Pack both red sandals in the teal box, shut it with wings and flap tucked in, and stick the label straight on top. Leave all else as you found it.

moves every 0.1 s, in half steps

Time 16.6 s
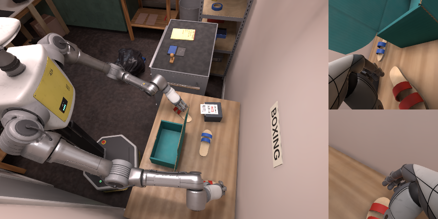C558 R544745283495593538599508493099t509493634i525608635m506609635r489609631e437692287 L510747410535591522441504581099t509507634i525391636m506392635r489391631e400709457

R495494503
hold
hold
hold
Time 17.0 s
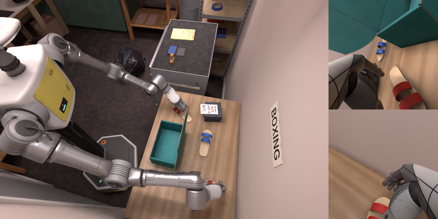C558 R544745283495593538599508493099t509493634i525608635m506609635r489609631e436692287 L510747410535591522441504581099t509507634i525391636m506392635r489391631e400709457

R496510500t500502500i500495500m500497500r500496500 L498514501t500498500i500502500m500504500r500504500
R496528500501498502500t501506500i500492500m500493500r500493500 L500530500t501494500i500506500m500507500r500507500
R496542500501496502500t501509500i500489500m500490500r500490500 L499542498t501491500i500509500m500510500r500510500
R496548502500496500500t502510500i500490500m500489500r500490500 L500550500t502490499i500510499m500511500r500510500
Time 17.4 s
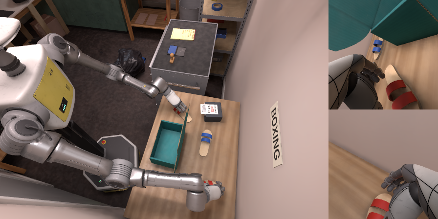C558 R544751282494592538599509494086t510499634i524600635m506602635r489602631e438690287 L510753410535591522441504581086t510501634i525398636m506398635r489397631e399710455

R494548501t502510500i500489500m500489500r500489500 L498548501t502491499i500509499m500511500r500511500
R494538501t502510500i500489500m500489500r500489500 L497538499t502491500i500509500m500511500r500511500
R494522501t502510500i500489500m500489500r500489500 L496524500t502490500i500510500m500511500r500511500
R496508502t502510500i500489500m500489500r500489500 L496510502t502489501i500511500m500511500r500511500
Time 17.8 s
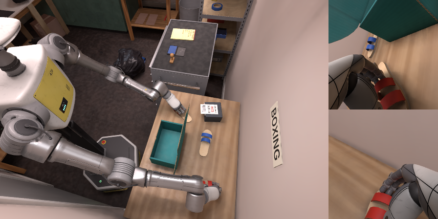C558 R544760282494592538599509495060t512511634i525587635m506588635r489589631e441687287 L510762410535591522441504581062t512489634i525410636m506412635r489411631e398711453

Rt502509500i500502500m500489500r500489500 L496502502498500501500t502489500i500511500m500511500r500511500
Rt500501500i500499500m500501500r500495500 Lt502490500i500511500m500505500r500498500
Rt500507499i500497499m500502499r500499500 Lt500503500i500499500m500505500
Rt501513499i500492500m500501499r500498500 Lt500497500i500501500m500500499r500501500
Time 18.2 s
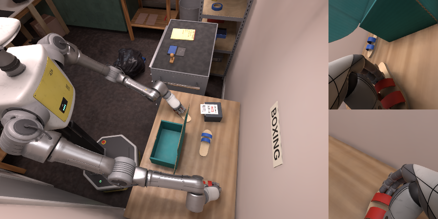C558 R544760282494592538600509495056t512513634i525585635m506584635r489582632e442686288 L510763410535591521441504581048t513484634i525418636m506421636r489414631e398711453

Rt501515498i499492499m500497499 L498498501t500491499i500504499m500501499r500501500
Rt501516498i499491499m500495499r500498499 Lt501484498i500508499m500502499r500502500
Rt501515498i499490499m500494499r500497499 Lt501486498r500502500
Rt500514498 Lt501486498i499509499m500506500
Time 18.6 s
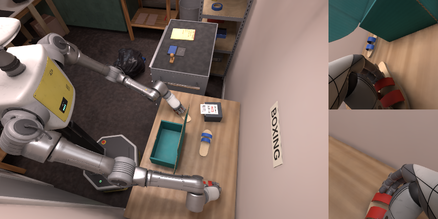C558 R544760282494592538600508495052t513516634i525584635m506583635r489582631e442686287 L510763410535591521441504581044t513481634i525419635m507422635r489414632e398711453

Rt500514498r500498500 Lt500487498i499510499
Rt500514499 Lt500487498m500505499r500503499
R492496502t500514499m500496500r500498500 Lt500487498i500508499m500503499r500504499
R490496503t500514499 Lt500487498
Rt500514498 Lt500487498
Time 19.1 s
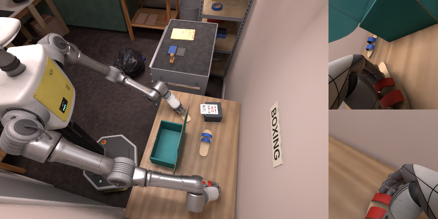C558 R544760282494592538600508495051t513516634i525583635m506582635r489582631e441687287 L510763410535591521441504581041t514480634i525421635m507424635r488416631e398711453

Rt500514498 Lt500487498
Rt500514498r500497499 Lt500487498
Rt500513498m500497499 Lt500487498
R495488503t500513498 L498490501t500487498
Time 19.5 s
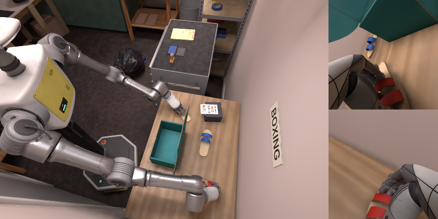C558 R543760282494592538600508495050t513516634i525583635m506582635r489582631e441687287 L510763410535591521441504581041t514480634i525421635m507424635r488417631e398711453

R495474503t500513498r500498500 L498478501t500488498
R495456503t500515498i499490499m500494499 L496460502500502500500t499488498
R492440502501498497500t499513498m500492498r500499500 L494440501t499488498
R489424506502492492500t499512499i499492499m501491499r500498500 L483426498496508502500t499488498
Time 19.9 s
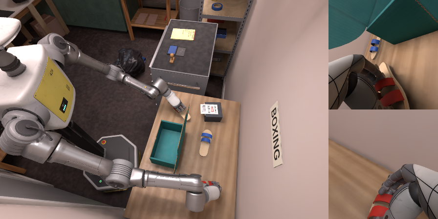C558 R543752283495592538600508496042t514522633i525578635m506582635r489580631e437692286 L510755410535591521442504581040t514479634i525421635m507424635r488417631e399710456

R482414510504484486500t499510499i499492499m501491498r500497500 L468418495493518504500t499488498r501502500
R477406513505480484500t500509499i499492499m500493499r500499500 L457418489491524505500t499487498i499509498m499504499
R474402514507476480500t500510499r500499500e481516490 L452418476489528506500t499487498m499505499
R472402515506474478500t500511498 L458426457491532505500t499487498r500502500
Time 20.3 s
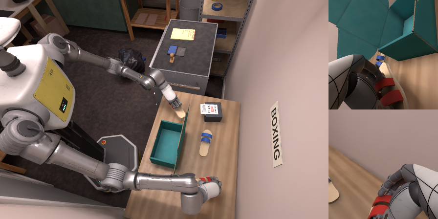C558 R540736284500592539600498507036t514525633i525575635m506579636r489578631e430698284 L503740407535593512453506588039t514479633i525423635m507425635r489417631e400704467

R473404517504474477500t500511498m500493498r500499500 L468440438493532504500t499487498i499507499m500504499e534474504
R470402516502474478500t500510498i500492498m500492498 L479456420493532504500t499487498r500502500e543480483
R468404517501476481500t500508499m501491498r500498500 L487470407493532504500t499487498e550480470
R465402519501476481500t499506499 L493476404496532500500t499487498i500507499e554480461
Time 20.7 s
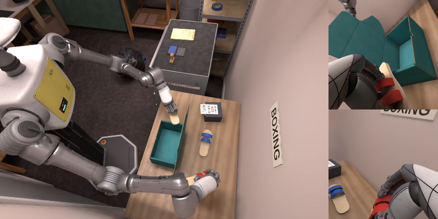C558 R534712289508591541594479527027t515531632i525569634m506578636r489577631e427700281 L497728389534594498478510597038t514479634i524423635m507425635r489418631e407700465

R462402523498476480500t499505500i499498500m501492498 L493478404497534499500t499487498r500502500e553480455
R459406525498476483500t499502500i500501500m500493498 L493484405497534499500t498487498
R455406527496476484500t499499501i500502501r499500500 L496490402498534496500t498487498
R454410528496478484500t499498501i500503501m500493498 L501500403500532496500t498487498r501502500
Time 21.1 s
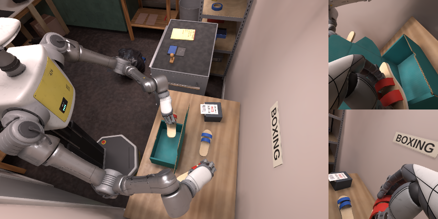C558 R525692294514590540584468543027t515530633i525569634m506579637r489577631e425700278 L496725367533594488503512599038t514479634i525423635m507425635r489418631e419696455

R452416529495480487500t499497501 L505510406502532495500t498487498
R459436525495484491500t499497501m501494498r500501501 L506514419503530494500t498487498
R473460517497488495500t499497501 L504512441504522495500t498487498r500502500
R485480510 L501508465501514497500t498487498
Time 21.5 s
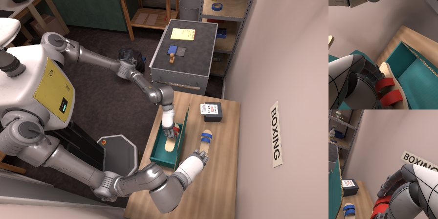C558 R517679298516591539576464554032t515527633i525571635m506578637r489577631e426698275 L498728349533593484525508597038t514479634i525423635m507425635r489419631e428690442

R494490506 Lt498487498
Rt500498500i500501500m500495498 Lt498487498r500503499
L497496504t498487498
Lt498487498
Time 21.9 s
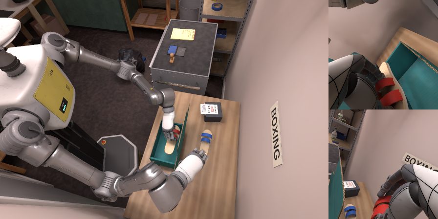C558 R517678299516591539576464554034t514525633i525572635m506578637r489578631e426698275 L498728348533593482527508596039t514479634i525423635m507425635r489420631e428690440

Rt501501501i500499500r499500500 Lt498486498r500501500
Rt501503500 Lt498486498
R501498502t501504500i500498499 Lt498486498
R501498502t501503500 Lt498486498
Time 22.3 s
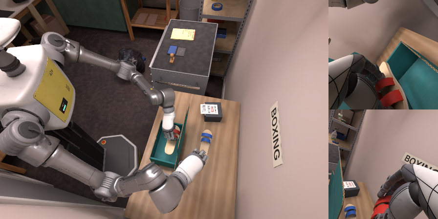C558 R517679298516591539576464554032t515526633i525571635m506578637r489578631e426698275 L498728347533593482527508596039t514480634i525423635m507425635r489420631e428690440

Rt501502500 Lt498486498
Rt501501500 Lt498485498r501501500
R496498502499500498500t501502500 Lt498485498
R494498501t501502500 L496498502t498485498
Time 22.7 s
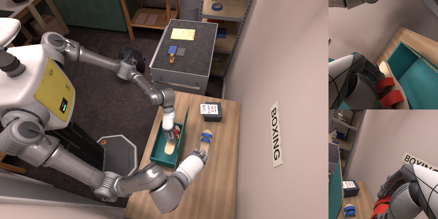C558 R518679298516591539576463554032t515526633i525570634m506578637r489578631e426698275 L498728347533593482527509596040t513481634i525423635m507425635r489419631e428690440

R480500497504502503500t501503500 L498512501t498485497i500506499
R464504493509506509500t501503500e482518505 L502530499t498485497
R441510484514510513500t501503500e465530508 L504550500t498485497
R422518483518514515500t501503500e448540506 L506568499500498500500t498485498
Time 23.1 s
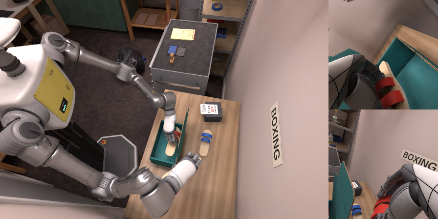C558 R508681296513588545581464546032t515526634i525570634m505578637r489578631e421702276 L500737347533593482527509596040t513481634i525423635m507425635r489419631e427691438

R412524494519516517500e439548513 L506576499t498485498
R412530510519516517500t502502500 L504576500t498485498i499506500
R417534523518518515500t501502500 L503568501t498485498
R421540530518520515500t501502500 L503560501t497485498
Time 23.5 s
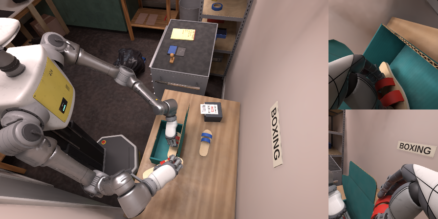C558 R490688298510582556590469530032t515526634i525570634m505578637r489578631e405714281 L501754346533593482526509596039t514480634i525423635m507425635r489419631e426694432

R430552527517520514500t501502500i500501501e412548539 L501548502t497486497
R437566519516522512500t501502500e398542522 L499536503t497486497i500507499
R449576507515524510500t501501500e386532501 L497520499t497486497
R461584496515524510500t501501500e383520482 L496508500t497486498
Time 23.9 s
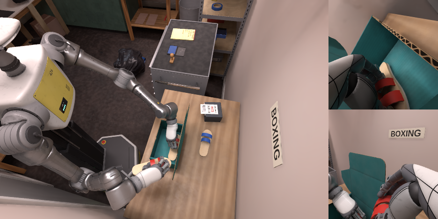C558 R479701302513577562596474512033t515526634i525571635m506578637r489578631e383723286 L502761346533593482526509596039t514479634i525423635m507425635r489419631e425695428

R473588488514526508500t501500500e390510479 L496500502t497486497
R480590484513526507500i500501500e402506492 Lt497486497
R485590481512528505500t500499501e412500494 Lt497486497
R488588479511530503500t501500501e422498500 Lt497486497
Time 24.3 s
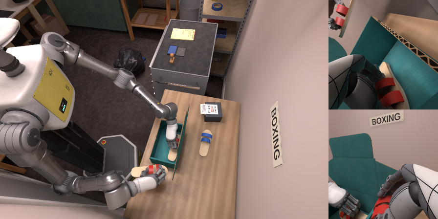C558 R475723297524571567597479487034t514525634i525572635m506578637r489578631e360725283 L501761346533593483526509596039t514480634i525423635m507425635r489419631e425695427

R492586477512530500500t501502500i500499500e435496502 Lt497486498
R494584476511530499500t501502500e444494499 Lt497486498i500506500
R495582475511530499500t501501500e454494500 Lt497485498
R496578477508528498500e468496504 Lt497485497
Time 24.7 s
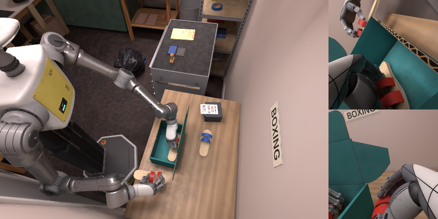C558 R475741292539565566592481465033t514525634i525571635m506578637r489578631e346723283 L501761346533593483526509596041t513481634i525423635m507425635r489419631e425695427

R498572485505520497500t501500500i500501500e481496499 Lt497485498
R501566493504512498500e495498498 Lt497485498
R501554497 Lt497485498
R498544501t501501500 Lt497485498
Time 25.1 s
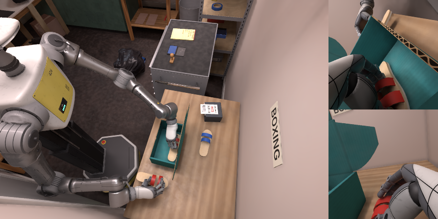C558 R475755290545562564588481457034t514524634i525572635m506578637r489578631e343722282 L501761346533593483526509596041t513481634i525423635m507425635r489419631e425695427

R498530501t501503500i500499500 Lt497484498
R498518501t501504500 Lt497484498
Rt501504500 Lt497485497
Rt501503500 Lt497485497
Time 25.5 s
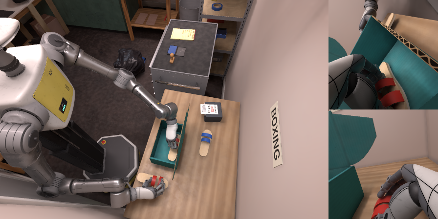C558 R475759290545563564588481457033t514525634i525571635m505578637r489578631e344722281 L501761346533593483526509596040t514480634i525423636m507425635r489419631e425695427

Rt501502500 Lt497485497
Rt501501500i500501500 Lt497486497m499505498
R496498502t501500500m501496499 L498498501t498489498i500506499m499504499
Ri500501500m500499500 Lt499496500i500502500m500502500r500501500
R496498502i500499500m500501500r500501500 Lt500500501i500499500m500499500r500499500
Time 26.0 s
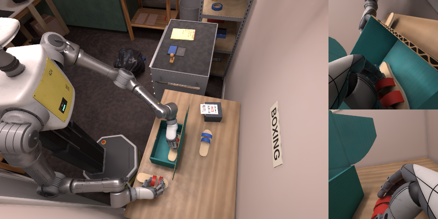C558 R475759290544563564588481457034t514525634i525572635m506578637r489578631e344722281 L502762346533593483526509596040t514480634i525423635m507425635r489419631e425695427

R495498503t500499500i500501500 L496492502t500499500
R495500503m500501499r500502500 L495486503t500499499i500499500r500498500
R495498503t500498500i500502500r500502500 L493466504t500499499i500499500m500499499r500498500
R496494502t499496500i500503500m500503499r500504500 L491444505t500501500i500498500m500497500r500496500
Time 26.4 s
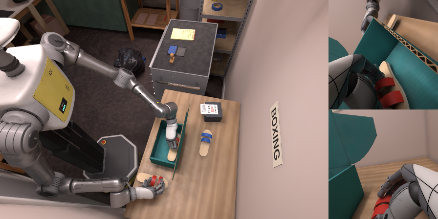C558 R474759290544563564588481457036t514524634i525573635m505580637r489580631e343722282 L501758346533593483526508596045t513482634i525420636m508423636r489418631e425695429

R495478503t499492500i500508500m500506499r500508500 L487424505t499505500i500492500m499491499r500492500
R495462503t498487500i500513500m501509499r500509500 L483412507t498510500i500488500m499485499r500488500
R493454504495500503500t497484500i500514500m501508499r500510500 L483412514499496503500t498511500i499484499m498482499r500485500
R493452504489500506500t497483499i500513500m501508500r500510500e503504510 L483420523498488505500t498511500m498481499r500484499
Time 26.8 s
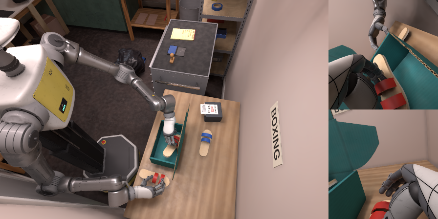C558 R474753290544564563589481458059t512511634i525585635m506589635r489589631e342723283 L498741348533593483525509596066t512491634i525408635m507408635r489406631e425694438

R495464503481500511500t498489500i500512500m500509500r500511500e507502501 L489436538494480510500t499508500i500493500m499488499r500492500
R496480502474500514500t499493500i500512500m500510500r500511500e518504504 L494454551493472516500t499504500m500497501r500499500
R499488503470498516500t499494501i500511500m500511500r500511500 L499466560494468517500t500501500m501503501r500504500
R498490505468498517500t499492500i500511500m500511500r500510500e528506501 L502472565494468517500t500499500m501504501r500503500
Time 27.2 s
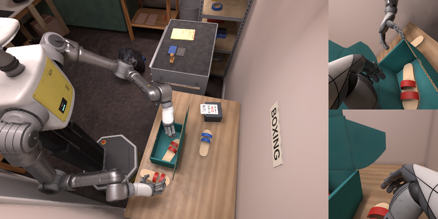C558 R473748290536578550591483461086t510498634i525600636m506601635r489603631e344723285 L497729358527595485505514599082t511498634i525401635m506399635r489399631e422695447

R497490504467498518500i500508500m500508500r500507500e530504497 L502476570494468517500
R497488504467498518500t500498500r500503500e537504500 L503478571494468517500t500499500
R500488504468498520500 L506480572495468516500
R501488506467498518500 L508480573494468515500
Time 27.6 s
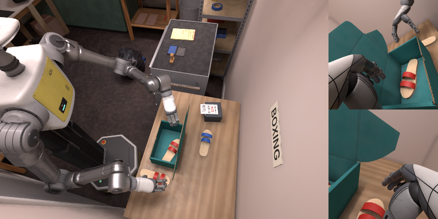C558 R472747290523593530593487466099t509493634i525608636m506608635r489610632e351724285 L498725373518597486479518596080t511497634i525401635m507401635r489400631e417696456

R503488510468498517500 L508480576493468516500
R504490511468498517500 L508478576494470517500
R503494510467498518500 L505480563496474514500
R500498509468496517500 L506482547497480511500
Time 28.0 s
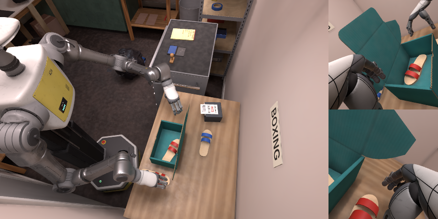C558 R473746290510599506595492469099t509493634i525608636m506608635r489609632e360725286 L500721389510598485456518588080t511497634i525401635m507401635r489400631e413696463

R498500505474496514500 L503490526498490505500
R499502503480498509500 L500496509
hold
hold
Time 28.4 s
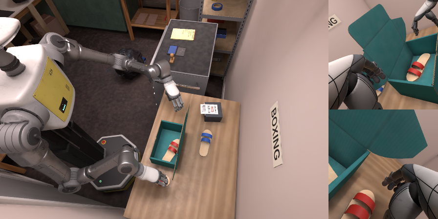C558 R473746291503600491596495472099t509493634i525608636m506608635r489609632e365725286 L500720392508598484451518586080t511497634i525401635m507401635r489400631e413696465

R497500499500500500500
hold
R498500501i500499500m500499500r500499500 L497498499t500502500i500498500m500499500r500498500
R502506508498502501500t501504500i500495500m500496500r500496500 L497502490501504497500t499503500i500496500m500497500r500496500
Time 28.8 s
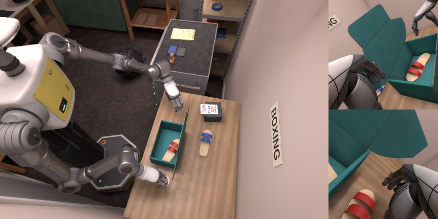C558 R473746291503600491596495472098t509493634i525608636m506608635r489609632e365725286 L500720392508598484451518586080t511497634i525401635m507401635r489400631e413696465

R507518517496506502500t501507500i500492500m500492500r500492500 L497506479502512495500
R510532522496508500500t502510500i500490500m500490500r500490500e516504516 L499510464504522491500r500498500
R511544524494510501500t502510500i500490500m500489500r500489500e517498498 L499514453505528488500t500501500
R508548514t502510500i500490500m500489500r500489500e513496491 L498518446506530485500
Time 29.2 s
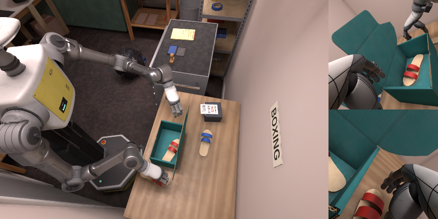C558 R475754295501599487594495466074t511505634i525595636m506596635r489597632e368726288 L501723383513598485468518593087t510501634i525397635m507398635r489397631e416695461

R503544505t502510500i500489500m500489500r500489500e501500497 L494520444506532485500
R496534502t502510500i500489500m500489500r500489500e496502502 L492522445506532485500
R496522500t502510500i500489500m500489500r500489500e498500501 L490522444506532485500
R497512499t502510500i500502500m500501500r500489500 L490522444504532486500
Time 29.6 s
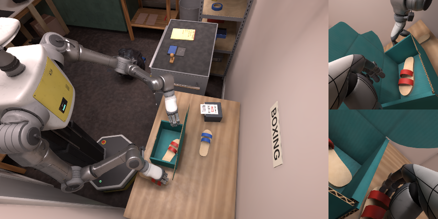C558 R475761295501599487594495466053t513515634i525584636m506584636r489583632e367726288 L500728371520597486494516599087t510501634i525397635m507398635r489397631e420694455

Rt500502500i500499500m500500499r500496500 L490522441504532486500
R498500501t500507499i500496499m500499499r500498500 L491520439506532485500
Rt500511498i499491499m500495499r500498499 L490520437506532485500
Rt500511499m500496500r500497499 L490524437504532486500
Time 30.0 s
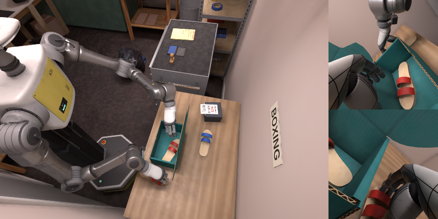C558 R475762295501599487594495466051t513517634i525584635m506584635r489581631e367726288 L498733357527595484520511597087t510501634i525397635m507398635r489397631e425692446

Rt501514498i499490499m500494499 L490528437505532488500
Rt500513499 L490532437506530485500
Rt500513498m500494499 L490538441506530485500
Rt500512499i500491499 L492534452503526489500
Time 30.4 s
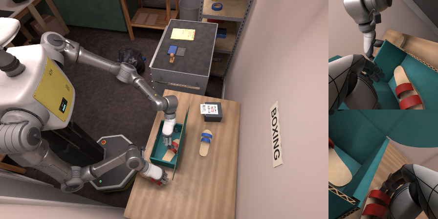C558 R475762295501599487594494466046t514520634i524582635m506582635r489580631e367726288 L497741343532593481543504590087t510501634i525397635m507398635r489397631e430690434

Rt500511499 L492524465502518492500
Rt500511499r500498500 L496512484
Rt500511498i500491498m500495499 L496502497
Rt499511498r500498500 L496496502500500500500
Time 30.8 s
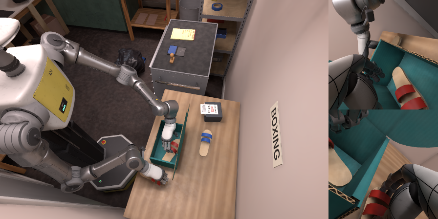C558 R475762295501599487594494466043t514521634i525581635m506581635r489580631e367726288 L497744340533592480548502588087t510501634i525397635m507398635r489397631e430689429

Rt499511498i500491499
Rt499511498r500497500 L498500501t500499500i500501500m500501500r500502500
R498492501t499511498i499492499 L499516503t501496500i500505500m500505500r500505500
R498484501t499511499 L501532502t501492500i500508500m500508500r500509500
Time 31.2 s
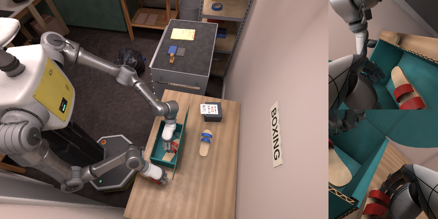C558 R475761295501599487594494466042t514522633i525580635m506580635r489579631e367726288 L497745340533592480548502588084t510500634i525399635m507399635r489399631e430689428

R498472501t499510499 L502550504500502500500t502490500i500510500m500511500r500510500
R498464501t499510499r500498500 L502560504t502489500i500511500m500511500r500511500
R497460504t498510498m500495499 L499556503t502489500i500511500m500511500r500511500
R497458504t498510498r500498500 L496542502t502490500i500505500m500505500r500505500
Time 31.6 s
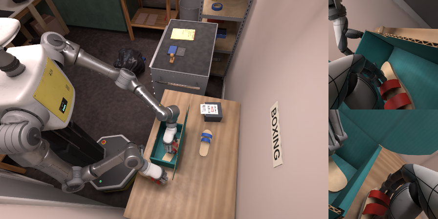C558 R475754295501599487594495466042t514522633i525580635m506580635r489577631e368726288 L498759340532592479549502587056t513486634i525414636m507413635r489414631e429691422

R497456506498496501500t498510498 L497522504t500497500i500505500m500501500r500505500
R496454509499492503500t498510499r500498500 L496508502t500498500i500501500m500502500r500505500
R494450515499486503500t498510499r500498500 L496500502t500494499i500504499m500504499
R494450517497482504500t498510499e523494480 Lt500488499i499506499m500504499
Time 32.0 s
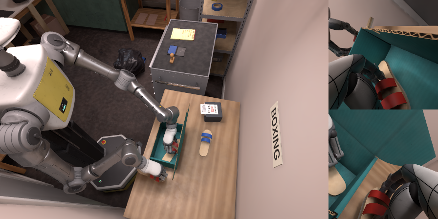C558 R475744297501599487596496474041t514522633i525580635m507580635r489576631e371725286 L498761340533592480549502587052t513485634i525417635m507415635r489417631e429691421

R495452519497482504500t498510499r500498500e525492479 Lt501487498m500504499
R495454519499482503500t497510499 Lt501485498i499507499m500506499
R495456521501482502500t497510499r500498500 L500496504499494498500t500486498i500508499r500503499
R496460523501482502500t497510498 L502496508499488498500t500487498m499506499r500504499
